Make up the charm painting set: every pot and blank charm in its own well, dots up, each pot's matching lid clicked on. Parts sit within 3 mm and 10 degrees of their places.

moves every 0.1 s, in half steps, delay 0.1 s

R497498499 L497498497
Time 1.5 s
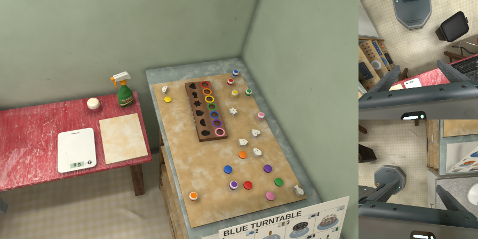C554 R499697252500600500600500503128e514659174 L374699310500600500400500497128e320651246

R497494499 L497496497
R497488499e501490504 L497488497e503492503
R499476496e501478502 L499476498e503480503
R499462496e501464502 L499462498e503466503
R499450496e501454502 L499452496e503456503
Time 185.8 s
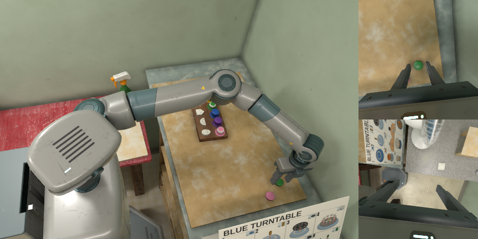C554 R556642214500600500525500403128e482604183 L617754362500600500598500518052e546667404

L498506501498500501478
hold
hold
hold
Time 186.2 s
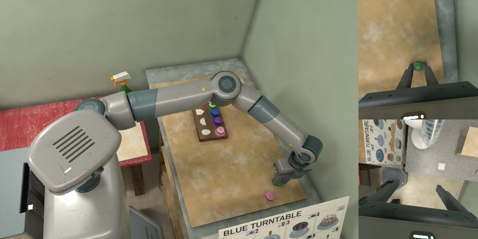C554 R556642214500600500525500403128e482604183 L618756362500600500598500518034e546668404

hold
L496498501500500500495
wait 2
L492486509
L484470522
L461436553
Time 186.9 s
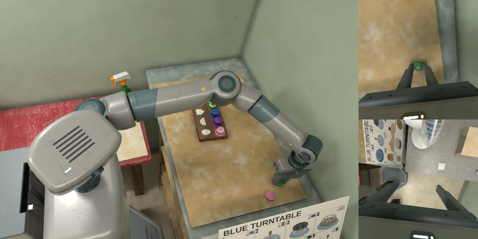C554 R556642214500600500525500403128e482604183 L617754363500600500598500518034e546666406

L437412587
L411414623
L393436646
L385464659e400458648
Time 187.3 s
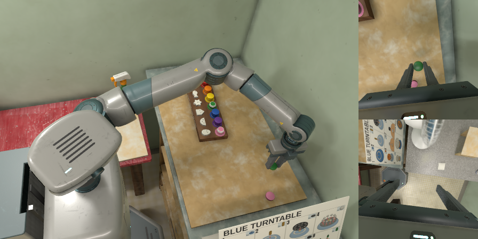C554 R555642215500600500525500403128e482604183 L603741383501600500598499518034e535655426

L382484663
L382494663
L382498663
L380498663
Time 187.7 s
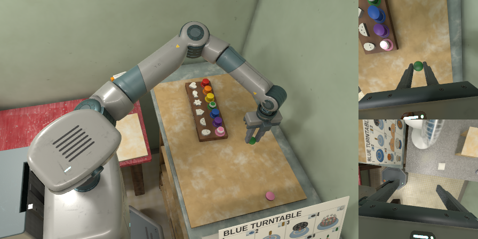C554 R556642214500600500525500403128e482604183 L586739406501600499598500518034e515651451

L382498663
L385500658e361514596
L392500649e368514579
L405500632
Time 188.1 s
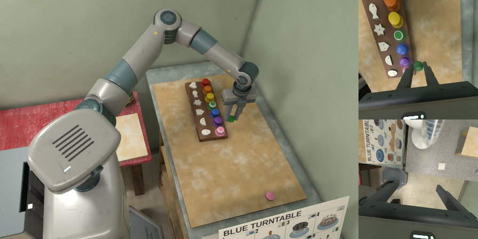C554 R555642215500600500525500403128e482604183 L567739433501600499598500518034e491654468

L419500610
L437500583
L455498560
L474498534
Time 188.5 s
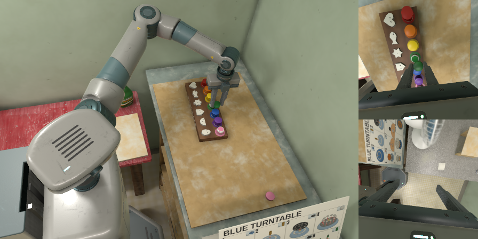C554 R555642215500600500525500403128e482604183 L556740449500600499598500518034e476657475

L487500517
L494504506
L497508503
L498508501
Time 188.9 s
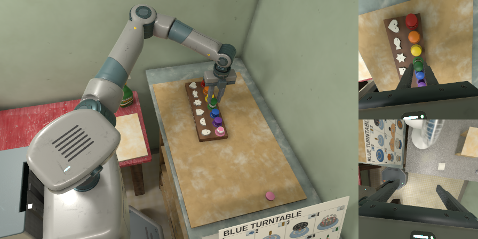C554 R556642215500600500525500403128e482604183 L554741451500600500598500518034e474658476

hold
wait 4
L499498498
L499498496
hold
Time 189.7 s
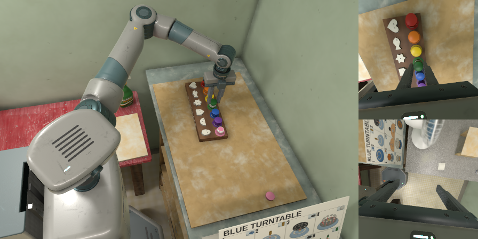C554 R556642215500600500525500403128e482604183 L554741451500600500598500518034e474658476

hold
hold
L498504501
L499512503
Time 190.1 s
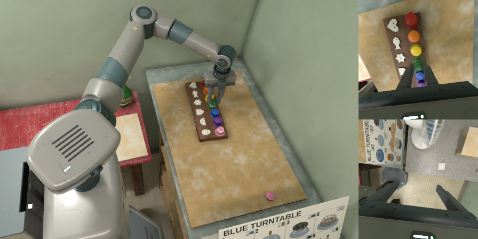C554 R556642215500600500525500403128e482604183 L554741451500600500598500518034e475658476

L499518503
L498518501
L497514499
L497510499
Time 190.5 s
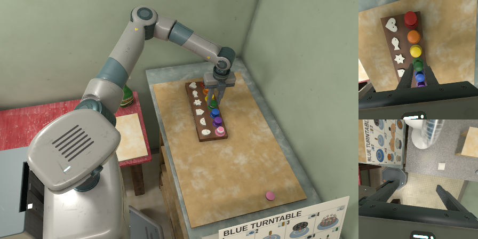C554 R556642215500600500525500403128e482604183 L554744451500600500598500518034e475659476

hold
hold
hold
L497500499500500500510
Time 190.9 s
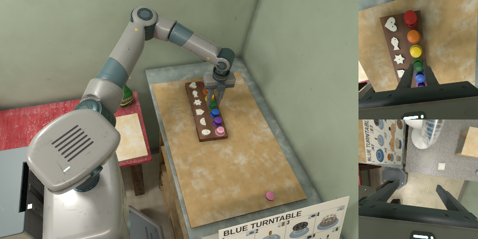C554 R556642215500600500525500403128e482604183 L554745451500600500598500518034e475660476

L497498499500500500508
L497492499
L498484501
L497480499
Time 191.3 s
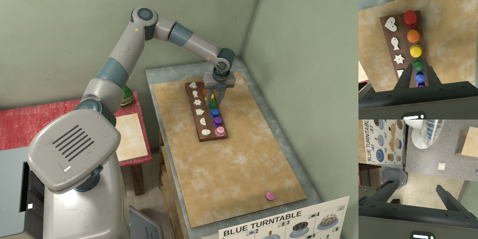C554 R556642215500600500525500403128e482604183 L554744451500600500598500518042e475659476

L497480499
L497484497
L499490498500500500460
hold
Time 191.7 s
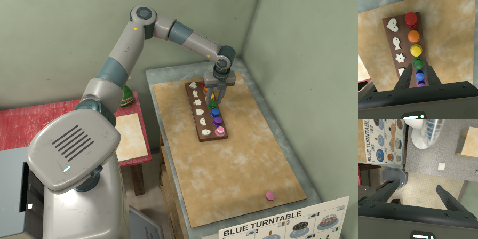C554 R556642215500600500525500403128e482604183 L554742451500600500598500518012e474659476

hold
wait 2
L497504499
L497510499
L497518499e506500498
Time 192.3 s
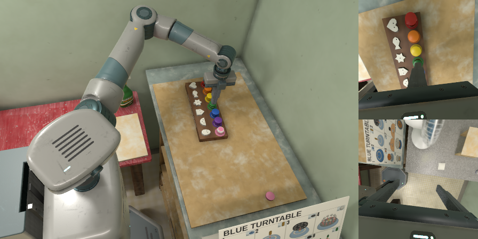C554 R556642215500600500525500403128e482604183 L554742451500600500598500518000e475659476

L498522501
L498524501
L496534501
L496542501
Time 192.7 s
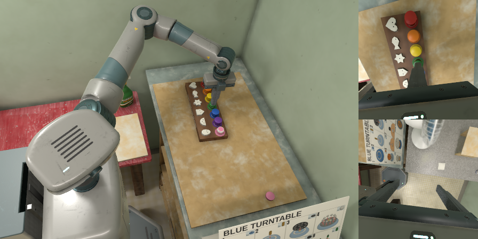C554 R555642214500600500525500403128e482604183 L555743451500600500598500518000e475658476

L496548501
L496550501
hold
hold
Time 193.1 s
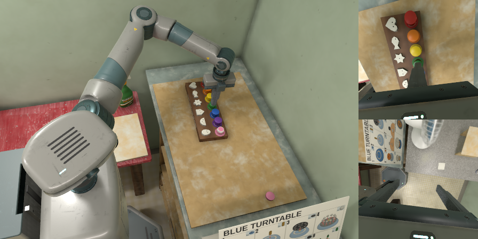C554 R555642214500600500525500403128e483604183 L555743451501600501598499518000e476659476

L496538501
L496526501
L496508501
L496492501498500501500
L500478494
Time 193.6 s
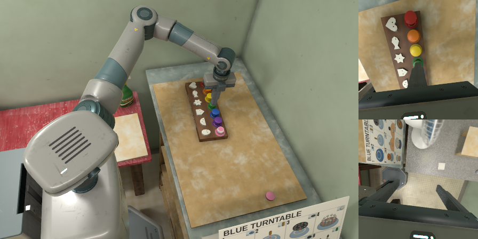C554 R555642214500600500525500403128e482604183 L555743451500600500598500518000e476659476

L508466480499502498500
L522466446499504498500e535476484
L539476411500508500500e567470469
L557488375500512500500e602466451
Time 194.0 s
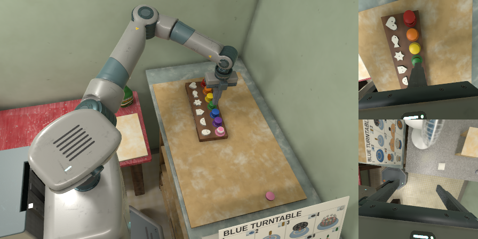C554 R555642215500600500525500403128e482604183 L558739444500600500599500516000e480655474

L570496352500514500500
L577498341500516500500
L577500336500516500540
L577500334499516498540
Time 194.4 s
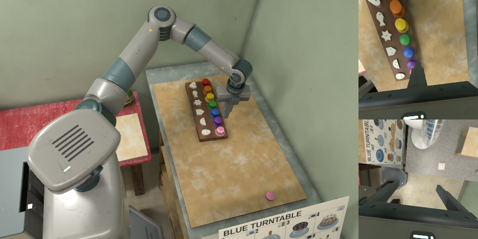C554 R556642215500600500525500403128e482604183 L570738419499600500600501508013e500651462

L575498335499516498539e625490396
L576498337499516498500e620492387
L577498336497516499500e615496378
L577500336497516499500
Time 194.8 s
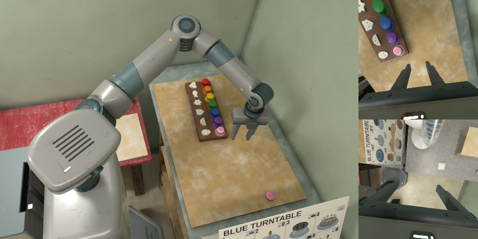C554 R556642214500600500525500403128e482604183 L583738391499600501600501498052e521649444

L578500338497514499500
L576498343499514498500
L570498352499514498500
L561500367499514498500
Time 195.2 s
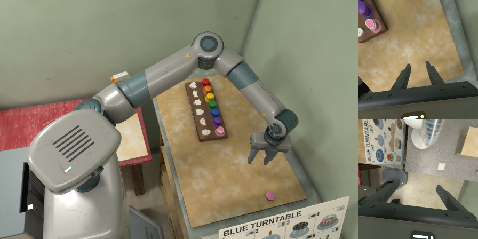C554 R556642214500600500525500403128e482604183 L597738365499600500599501490052e537651421

L551506388499512498500
L539520417
L527536442499506498500
L514554468
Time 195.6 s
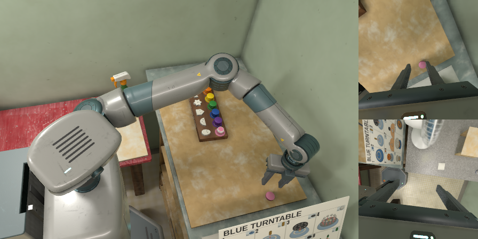C554 R556642214500600500525500403128e482604183 L604740349499600500599501485052e544656406

L507560483
L502550493
L499534498
hold
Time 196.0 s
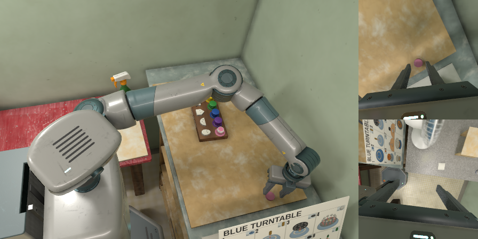C554 R556642214500600500525500403128e482604183 L606750346499600500599501483052e546661403

hold
hold
L497498503
hold
hold
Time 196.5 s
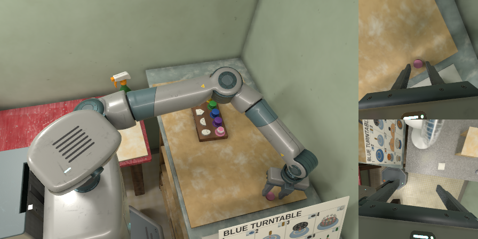C554 R556642214500600500525500403128e482604183 L605751346500600500599500483052e546662403

hold
hold
L497498503
hold
hold
L497498503
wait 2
L496510501
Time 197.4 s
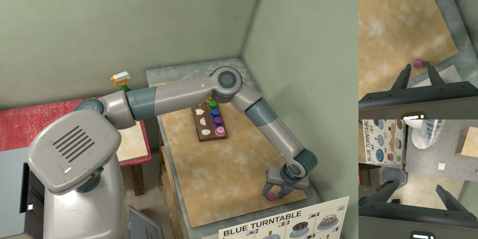C554 R556642214500600500525500403128e482604183 L605751346500600500599500483052e546662403

L496520501
L496526501
L498522501
hold
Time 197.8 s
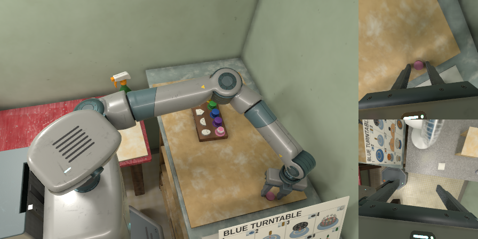C554 R556642214500600500525500403128e482604183 L605755347499600500599501483052e546664403

L498506501499500498478
hold
hold
hold
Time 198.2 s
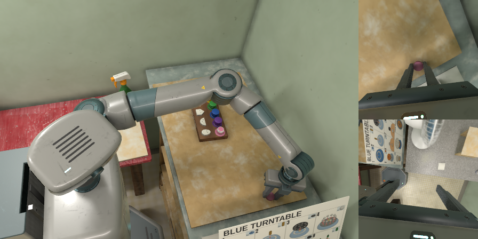C554 R556642214500600500525500403128e482604183 L605756346500600500599500483034e546664403

hold
L498498501500500500495
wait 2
L492486509
L486468520
L466436550500498500500
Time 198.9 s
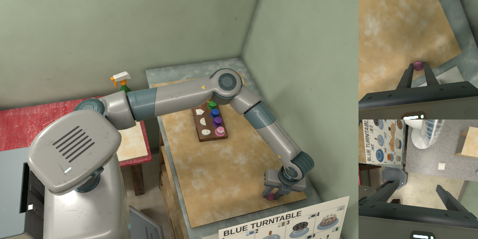C554 R556642214500600500525500403128e482604183 L605754347500600500599500483034e546663405

L447412579
L427414614500496500500
L412436633499494503500e424442629
L403466645499494503500
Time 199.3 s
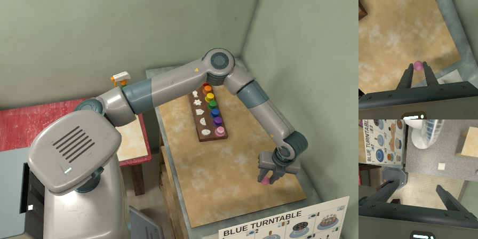C554 R555642214500600500525500403128e482604183 L595741363501600500599499485034e536652422

L402484647499494503500
L402494647501494502500
L402498647
L403500645501496502500
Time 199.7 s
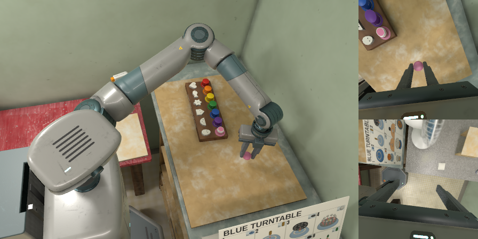C554 R556642214500600500525500403128e482604183 L579739387501600500599499489034e520649445

L407500637501496502500
L419500621501496502500e398506585
L431498602501496502500
L448500577501496502500
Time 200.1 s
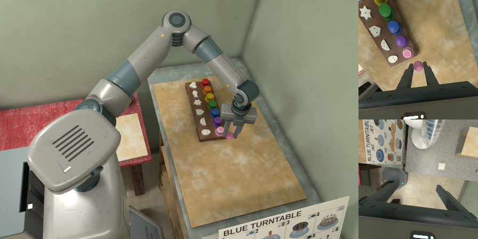C554 R555642215500600500525500403128e482604183 L565739408501600499600499491034e501650461

L464500555
L479500532
L489500517
L494504506
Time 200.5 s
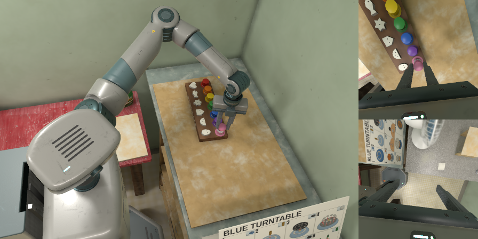C554 R556642215500600500525500403128e482604183 L561740416500600500600500492034e495651466

L496508501
L496508501
hold
hold
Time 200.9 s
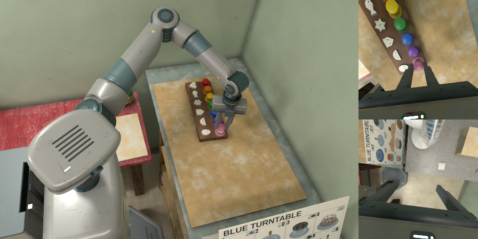C554 R556642215500600500525500403128e482604183 L561741416500600500600500492034e495652466

hold
hold
hold
L499498498
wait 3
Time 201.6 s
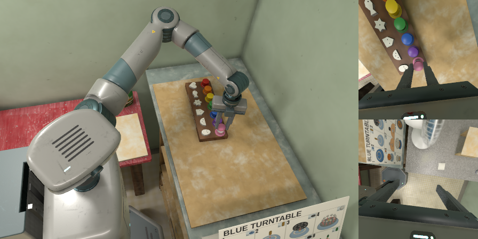C554 R556642215500600500525500403128e482604183 L561741416500600500600500492034e495652466

hold
L498506501
L498514501
L498520501
L498520501
L498516501
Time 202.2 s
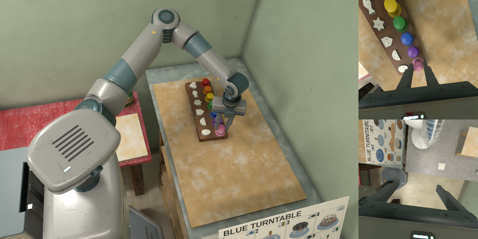C554 R556642215500600500525500403128e482604183 L561743416500600500600500492034e496654466

L498510501
L498508501
hold
hold
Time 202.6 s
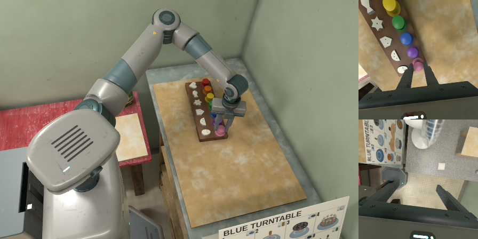C554 R555642214500600500525500403128e482604183 L561744416500600500600500492034e496654466

hold
hold
hold
L496500499500500500510
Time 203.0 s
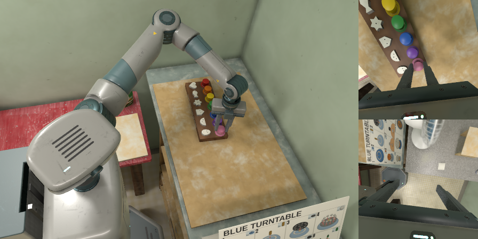C554 R556642215500600500525500403128e482604183 L561745416500600500600500492034e496654466

L496496501500500500508
L498490501
L498484501
L497482499
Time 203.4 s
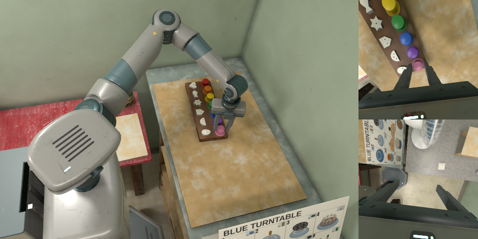C554 R556642215500600500525500403128e482604183 L561744416500600500600500492042e496654466

L497482499
L498486501
L500490500500500500460
L500494500500500500460
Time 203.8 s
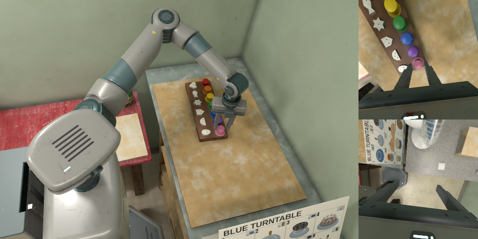C554 R556642215500600500525500403128e482604183 L561742416500600500600500492042e495653466

L498496501500500500467
hold
hold
L497504499
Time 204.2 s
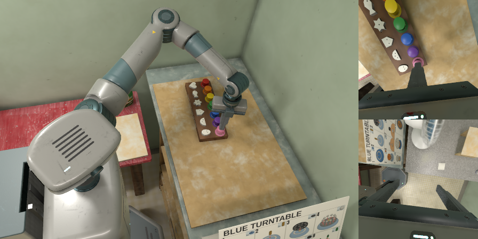C554 R556642215500600500525500403128e482604183 L561741416500600500600500492000e495653466

L497508499
L497510499
L498508501
hold
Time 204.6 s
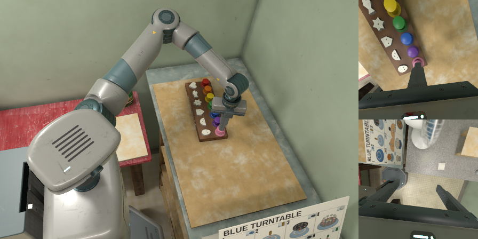C554 R556642215500600500525500403128e482604183 L561743416500600500600500492000e496653466

hold
L498508501
L498516501e509502495
L498526501
L498534501
L496542501
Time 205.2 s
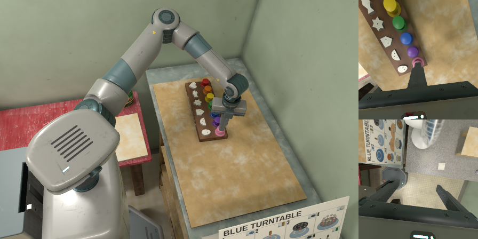C554 R555642214500600500525500403128e482604183 L561743416500600500600500492000e496653465

L497548503
L497550503
hold
hold
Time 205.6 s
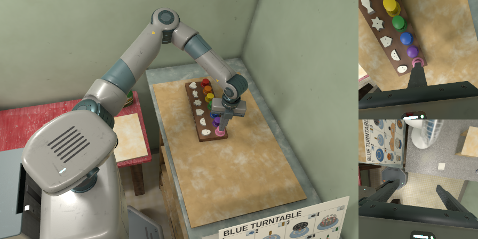C554 R555642214500600500525500403128e483604183 L561743416501600501600499492000e496653465

hold
L497538503
L497526503
L497508503
L496492501
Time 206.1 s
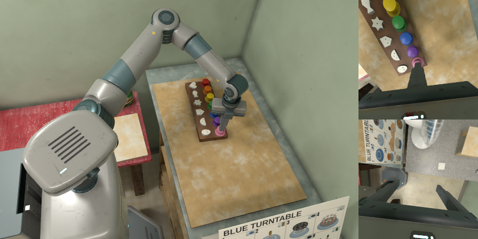C554 R555643214500600500525500403128e482604183 L561743416500600500600500492000e496653465

L487478494
L475460481
L442428454
L417398431499500498540e469438496
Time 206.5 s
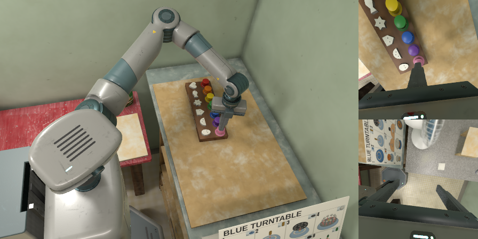C554 R556642215500600500525500403128e482604183 L558738413500600500600500492000e494651466

L400380416500500500540e467424490
L399374414500500500540e471420482
L412388427501500502540e477430482
L432408443501500502540e482442483
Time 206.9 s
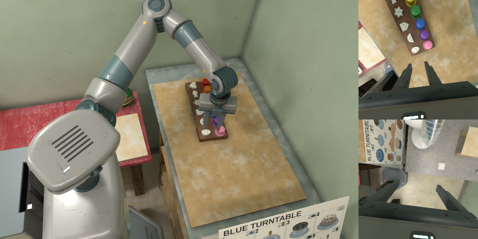C554 R555642214500600500525500403128e482604183 L542718399501600500600499492073e488638464

L456442464499500503528
L475470481
hold
hold
